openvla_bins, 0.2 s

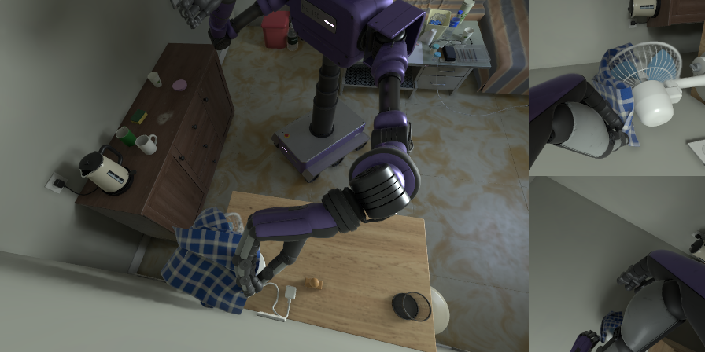R -196 -652 879, 38 70 -61, -90 43 -6, 168, tips 26 -18 216, 37 182 218, 7 183 219, -22 184 213, -49 181 180. L -15 244 574, -35 92 17, 90 38 -19, 0, tips 30 -79 216, 34 -102 222, 8 -76 213, -22 -88 213, -48 -92 191. Camera 992, -11 -46 -88

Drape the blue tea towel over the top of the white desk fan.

128 128 128 128 128 128 255 128 128 128 128 128 128 128 128 128 128 128 128 128 128 128 128 128 128 128 128 128 0 128 128 128 128 128 128 128 128 128 128 128 128 128 128 128
